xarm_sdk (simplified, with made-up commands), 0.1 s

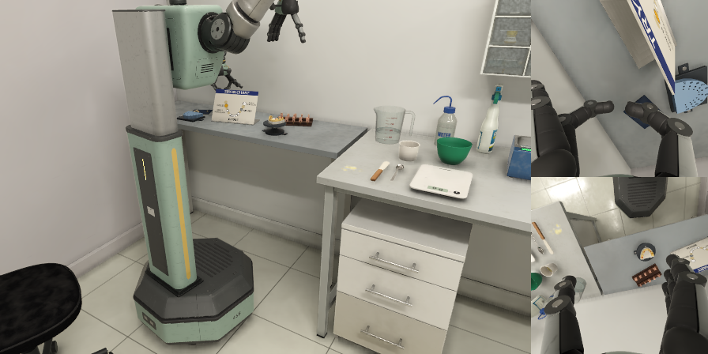R 384 -232 1227, 0 -1 -100, 0 100 -1, 126, tips 0 -75 145, 23 74 147, 0 74 147, -23 74 147. L 553 344 921, 4 -1 -100, -96 29 -4, 14, tips 0 17 129, 23 -102 130, 0 -15 130, -23 -102 129. Base. Camera -855 -1210 1350, 68 61 -41, 66 -75 -1
right.set_servo_cartesian([384.0, -232.4, 1227.3, -179.5, 0.2, -180.0])
right.set_gripper_position(850)
right.move_thumb(0.0, -75.3, 145.1)
right.move_index(23.0, 73.6, 146.7)
right.move_middle(0.0, 73.6, 146.7)
right.move_ring(-23.0, 73.6, 146.7)
left.set_servo_cartesian([552.9, 343.5, 921.3, -177.7, -0.2, -106.6])
left.set_gripper_position(94)
left.move_thumb(0.0, 16.9, 128.8)
left.move_index(23.0, -102.0, 129.8)
left.move_middle(0.0, -14.8, 130.5)
left.move_ring(-23.0, -102.4, 129.3)
base.move(0.0, 0.0, 0.0)

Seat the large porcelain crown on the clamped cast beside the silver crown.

right.set_servo_cartesian([384.0, -232.1, 1227.3, -179.5, 0.2, -180.0])
left.set_servo_cartesian([545.4, 383.7, 888.8, -177.6, 0.2, -89.8])
left.move_thumb(0.0, 17.0, 128.7)
left.move_index(23.0, -103.5, 129.1)
left.move_middle(0.0, -14.9, 130.4)
left.move_ring(-23.0, -102.5, 129.6)
base.move(0.0, 0.1, 0.0)
